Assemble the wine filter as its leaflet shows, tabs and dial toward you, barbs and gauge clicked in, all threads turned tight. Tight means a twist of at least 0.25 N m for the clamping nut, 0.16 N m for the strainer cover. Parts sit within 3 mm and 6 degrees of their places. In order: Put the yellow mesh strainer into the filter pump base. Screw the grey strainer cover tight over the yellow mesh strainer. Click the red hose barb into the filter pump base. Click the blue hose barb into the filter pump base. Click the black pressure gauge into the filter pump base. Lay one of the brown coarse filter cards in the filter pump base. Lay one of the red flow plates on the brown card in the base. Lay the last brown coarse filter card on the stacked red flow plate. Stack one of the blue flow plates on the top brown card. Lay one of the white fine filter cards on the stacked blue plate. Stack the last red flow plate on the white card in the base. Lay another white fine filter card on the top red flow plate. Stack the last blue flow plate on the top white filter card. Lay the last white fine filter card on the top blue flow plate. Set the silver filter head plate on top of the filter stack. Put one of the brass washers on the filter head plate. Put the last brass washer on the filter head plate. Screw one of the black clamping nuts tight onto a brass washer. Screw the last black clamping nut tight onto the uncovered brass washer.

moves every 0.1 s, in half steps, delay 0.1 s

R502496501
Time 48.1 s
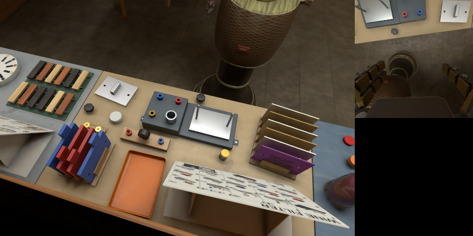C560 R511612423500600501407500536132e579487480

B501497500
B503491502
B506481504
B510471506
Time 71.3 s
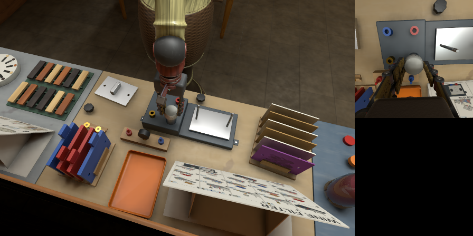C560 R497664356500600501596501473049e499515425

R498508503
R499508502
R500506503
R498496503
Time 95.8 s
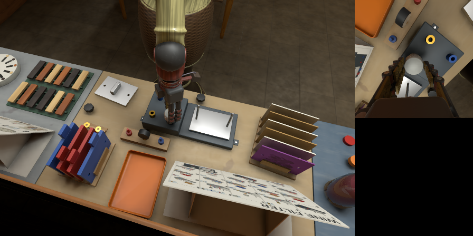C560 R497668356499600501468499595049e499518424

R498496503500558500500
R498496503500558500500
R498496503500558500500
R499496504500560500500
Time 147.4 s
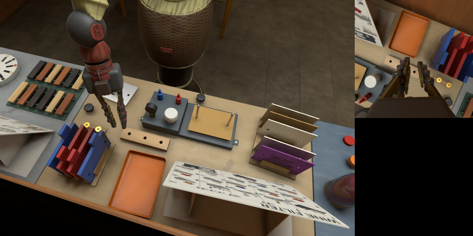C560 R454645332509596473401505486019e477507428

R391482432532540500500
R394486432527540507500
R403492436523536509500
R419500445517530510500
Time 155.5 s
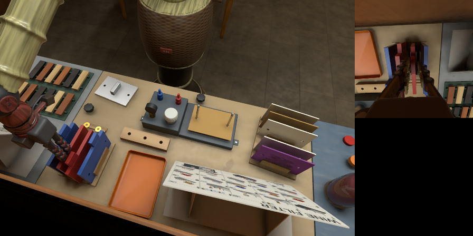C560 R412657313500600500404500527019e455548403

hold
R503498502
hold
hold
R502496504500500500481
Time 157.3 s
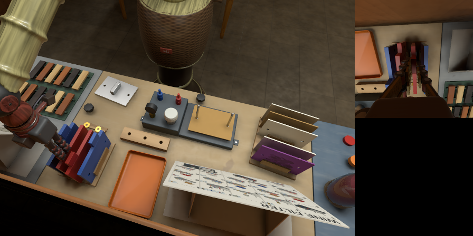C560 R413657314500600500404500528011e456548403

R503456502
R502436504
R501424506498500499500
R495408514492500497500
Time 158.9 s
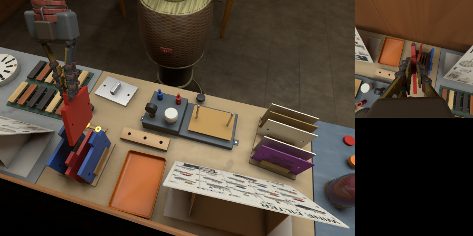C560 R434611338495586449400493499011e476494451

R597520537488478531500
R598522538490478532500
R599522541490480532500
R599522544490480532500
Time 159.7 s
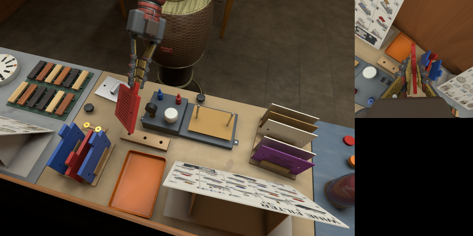C560 R475621354476569432418448476011e497490465

R606526541490478532500
R606528541488480531500
R605530538485480531500
R605530535484480530500
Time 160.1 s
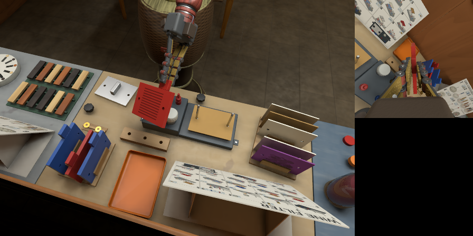C560 R498627361472557423436429471011e506493461

R602534533482480532500
R600536532481480530500
R600538529479482529500
R596538527478484531500
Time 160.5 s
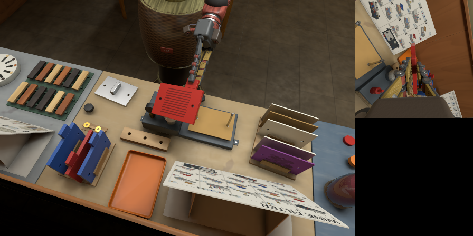C560 R519635367472540413458413473011e524503451

R593540524477486533500
R591542523475488531500
R588540521476490530500
R579540520478494531500
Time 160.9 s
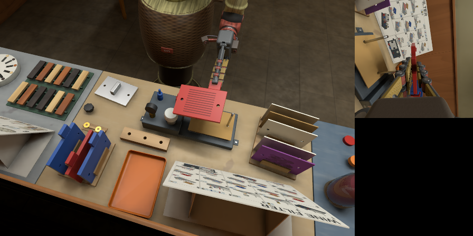C560 R538644372473519405480403486011e549523443

R569538517480496528500
R550538513485496521500
R529536508491498513500
R509536504
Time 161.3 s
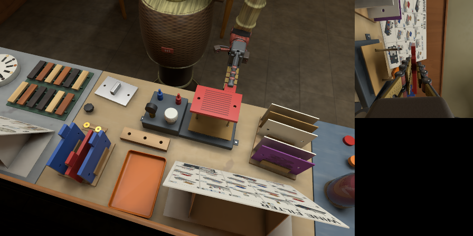C560 R552652374474502404498400498011e567544443

R503532502
R500518503499498502500
Re478518517
hold
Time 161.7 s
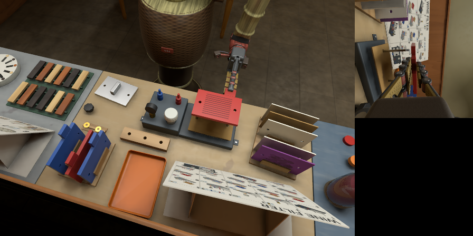C560 R553658375474501403500400499011e571552441

Re482506514
hold
Re493508507
hold
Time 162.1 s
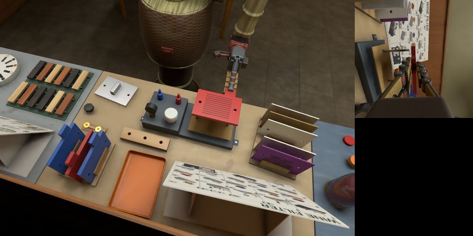C560 R553658375474501403500400499011e569552443

R499496502497500500500
hold
hold
hold
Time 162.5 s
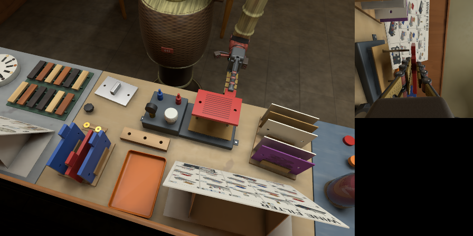C560 R553658375474500403500400500011e568553443

hold
R496496502
hold
R496496502
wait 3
R498498503
R498502503
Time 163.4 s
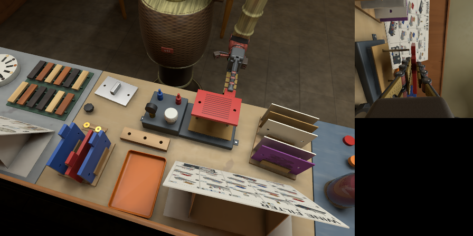C560 R552658374474500403500400500011e568553443

R498506503
R498506503
R498504503
R498504503
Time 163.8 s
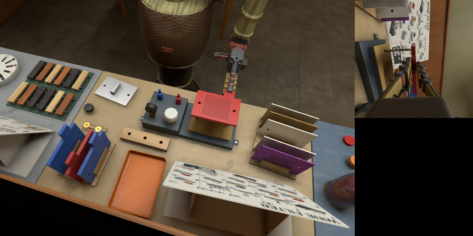C560 R552660375474500403500400500011e569555443

R499506502
R499508502
R498492503
hold
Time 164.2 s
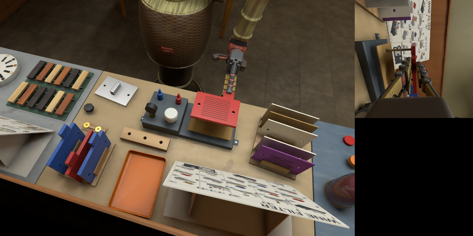C560 R552662375474500403500400500011e569557442

hold
hold
R500496503
hold
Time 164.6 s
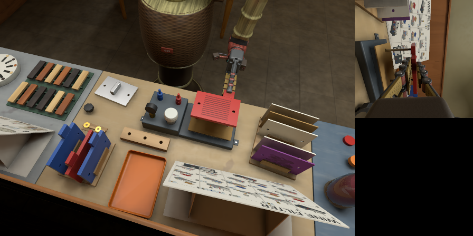C560 R552661375474501403500400500011e569555443

hold
R499492504
R498492506
hold
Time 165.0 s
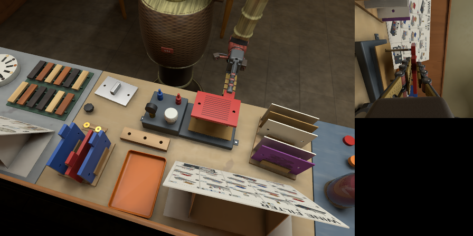C560 R552660375474501403500400499011e569555443

R499500504
R499508502
R499510502
hold
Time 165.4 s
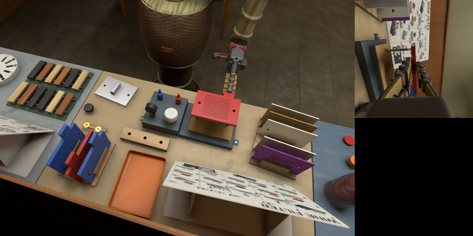C560 R552661375474499403500400501011e569556443

hold
hold
R498494499
R500488497
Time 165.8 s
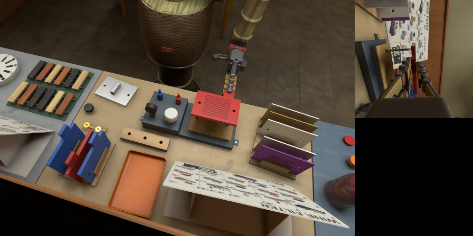C560 R552661375474498403501400502011e570558442

hold
R500494500
R500502503
R500508503
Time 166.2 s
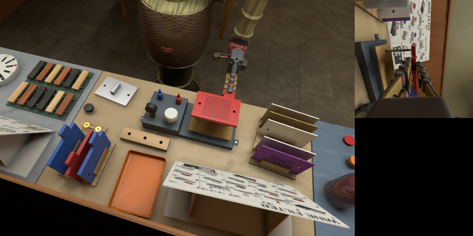C560 R552661374474501403500400499011e569555443

hold
R499504502
hold
hold
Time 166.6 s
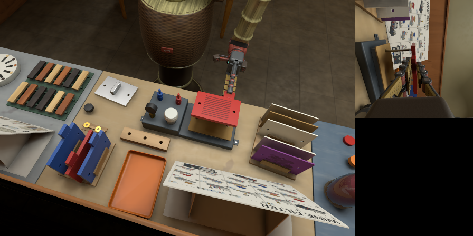C560 R552661374474498404501400502011e570558442

R500496503
R499500504
R499506504
R500508503
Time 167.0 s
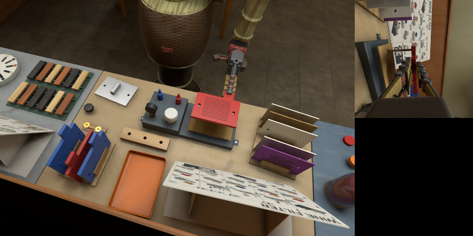C560 R552663374474500403500400500011e570557442

R500510503
R500508503
R500506503
hold
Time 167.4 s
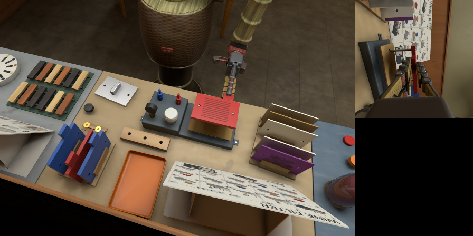C560 R552665374474499403500400501011e571561442

hold
R499494504
R498486506
R498488506
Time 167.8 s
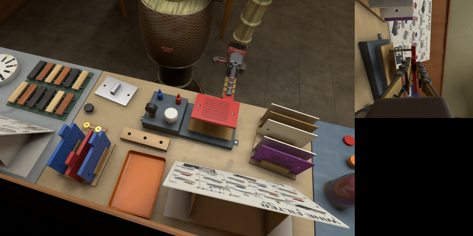C560 R552665374474498403501400502011e571561441

R498496506
R499506504
R499510504
hold
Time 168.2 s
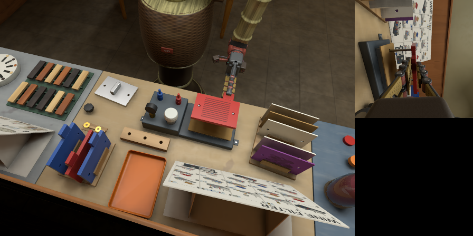C560 R552664375474500403500400500011e570559442

hold
hold
R497492505
R495484504
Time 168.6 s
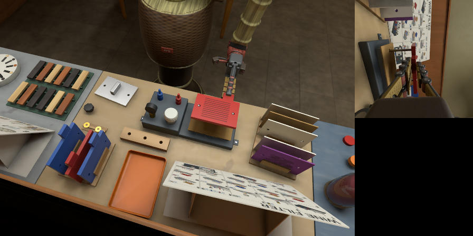C560 R552665374474498403501400502011e571562441

R493484503
R492488501
hold
hold
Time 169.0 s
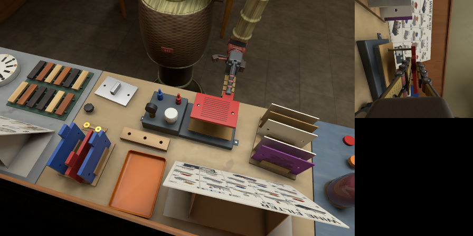C560 R551663375475501403500400499011e569558442

hold
R502496504
R504496505
R505500503
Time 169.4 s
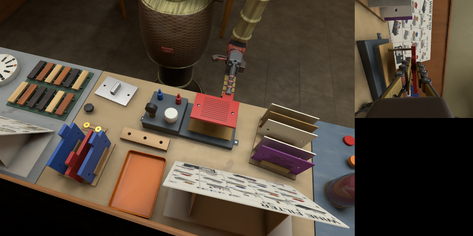C560 R552663375474501403500400499011e569558442

R502504504
R500508503
R499510504
hold
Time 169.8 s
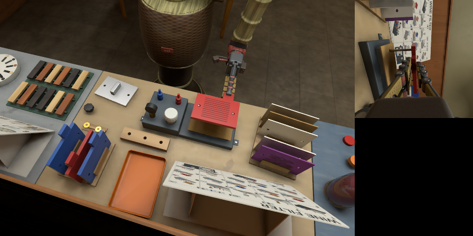C560 R552664375474499403500400501011e570559442

hold
hold
R501492506
R501484506
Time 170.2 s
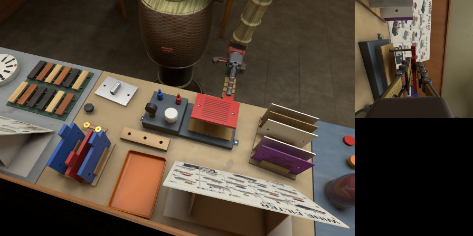C560 R552665374474498403501400502011e571562441

R503484507
R505488506
R505492506
hold
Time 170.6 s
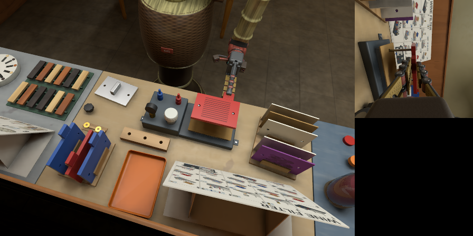C560 R552664375474501403500400499011e570558442

hold
R501492506
R498494503
R496498502
R496504502
R498508503
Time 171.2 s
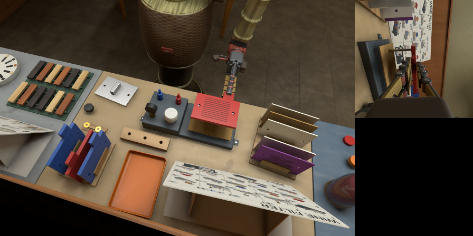C560 R552663375474500403500400500011e570558442

R499510502
hold
hold
hold
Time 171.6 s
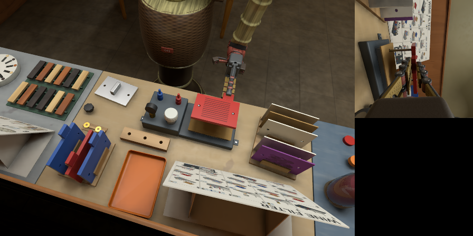C560 R552665375474497403501400503011e571562441

R496492502
R494484501504500498500
R493482500
R493488500
